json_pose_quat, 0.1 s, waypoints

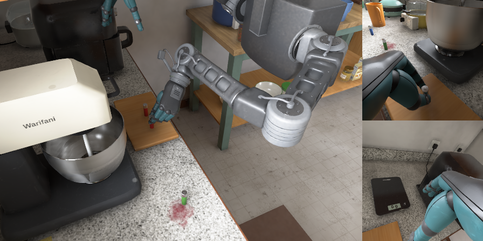R 575 -53 301, 10 13 -99, 72 -69 -2, 96, tips 15 -12 123, 21 106 124, 4 106 125, -13 107 122. L 564 123 62, 53 -22 -82, -36 -93 1, 2, tips 15 -33 124, 16 -57 125, 7 -44 63, -10 -43 56. Camera 756 766 669, -30 -67 -68, -91 41 0
{"right": {"position": [0.575, -0.053, 0.301], "rotation": [0.039, -0.916, -0.392, -0.072], "gripper": 0.096, "thumb": [0.015, -0.012, 0.123], "index": [0.021, 0.106, 0.124], "middle": [0.004, 0.106, 0.125], "ring": [-0.013, 0.107, 0.122]}, "left": {"position": [0.564, 0.123, 0.062], "rotation": [0.061, 0.937, -0.174, 0.297], "gripper": 0.002, "thumb": [0.015, -0.033, 0.124], "index": [0.016, -0.057, 0.125], "middle": [0.007, -0.044, 0.063], "ring": [-0.010, -0.043, 0.056]}}

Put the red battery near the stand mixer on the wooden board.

{"right": {"position": [0.575, -0.053, 0.303], "rotation": [0.039, -0.916, -0.392, -0.073]}, "left": {"position": [0.564, 0.123, 0.054], "rotation": [0.062, 0.937, -0.173, 0.297], "gripper": 0.000, "thumb": [0.017, -0.047, 0.120], "index": [0.019, -0.044, 0.120]}}
